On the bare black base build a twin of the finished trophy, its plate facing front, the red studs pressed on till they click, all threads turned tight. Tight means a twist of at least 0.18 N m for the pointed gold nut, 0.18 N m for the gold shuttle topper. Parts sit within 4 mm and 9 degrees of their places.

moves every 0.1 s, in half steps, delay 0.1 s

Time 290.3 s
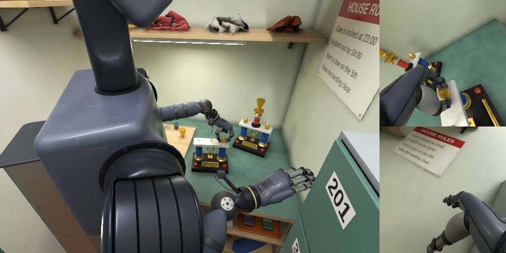C533 R573615346581553523551415514096t515488623i521606624m504606625r487607622l472604602e483635265 L542657457500600500400500494023t517473624i523436624m507434625r490457556l478458551e440615445

Lt498501500i501500501m500503500r500502510l501503509
L500502500500506500500t498492498i500501500m499504498l501503508
L500502500500514500500t500481494i499506498m499509496r500501504l501501504
L500500500500530500500t502472490i499511496m499512495r500500497l501499498
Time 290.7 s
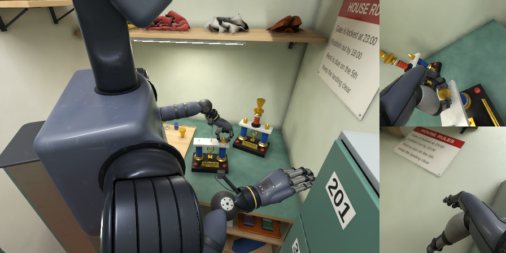C533 R573615346581553523551415514096t515488623i521606624m504606625r487607622l472604602e483635265 L542657457500600500400500499019t516471624i523437624m506437624r490459564l479461558e440614445

L502500501500548500500r500500497
L502500501500568500500i499512496m500512495r500500497l500500498
L503500499500584500500t500476491i498510497m500511496r500500497l500500498e546476529
L503500499500592500500t498479493i498509497m500510496l500500498
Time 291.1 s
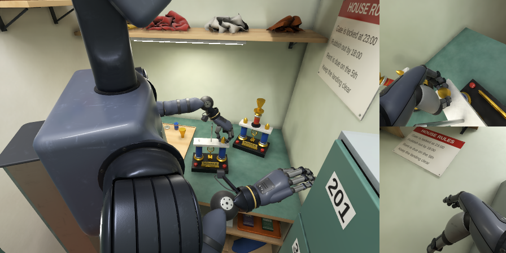C533 R573615346581553523551415514096t515488623i521606624m504606625r487607622l472604602e483635265 L542657457500600501411500545016t518469623i524438624m505438624r490459560l479460555e445608452

L503500499498594499500t498482494i498507498m500508497r500499497l500499498
L503500499498594499500t497484495i499506499m501506498l500499498
L503500499500594500500t497486496i499505499m501505498l500499498
L503500499499594502500t496488496r499499499
